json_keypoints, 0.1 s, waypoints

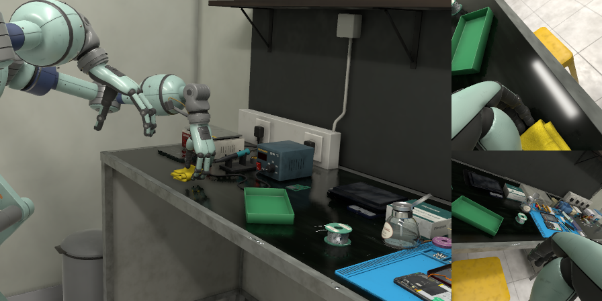R 482 15 227, 0 0 -100, 100 0 0, 96, tips 15 -12 123, 21 106 124, 4 106 125, -13 107 122. L 531 408 33, -30 28 -91, -65 64 41, 36, tips 15 -21 124, 24 -73 126, 7 -72 125, -10 -40 66. Camera 911 -1066 460, -18 95 -23, 98 20 4
{"right": {"points": [482.0, 15.2, 346.9, 424.0, 15.0, 226.9, 540.0, 15.1, 226.9], "thumb": [14.9, -12.0, 123.1], "index": [21.1, 105.6, 124.2], "middle": [3.9, 106.3, 125.3], "ring": [-12.6, 106.7, 121.6]}, "left": {"points": [567.7, 374.0, 141.8, 513.2, 425.8, 44.1, 549.4, 390.0, 21.0], "thumb": [15.4, -21.5, 124.1], "index": [23.9, -72.6, 125.5], "middle": [6.6, -72.2, 125.2], "ring": [-10.0, -40.3, 65.5]}}

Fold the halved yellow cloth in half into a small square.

{"right": {"points": [482.0, 15.7, 346.8, 424.1, 15.5, 226.8, 540.1, 15.6, 226.8]}, "left": {"points": [573.2, 371.0, 150.4, 518.7, 422.8, 52.8, 554.8, 387.1, 29.7], "thumb": [15.3, -20.7, 124.2], "index": [23.8, -72.5, 125.6], "middle": [6.6, -72.1, 125.3], "ring": [-10.0, -40.5, 65.1]}}
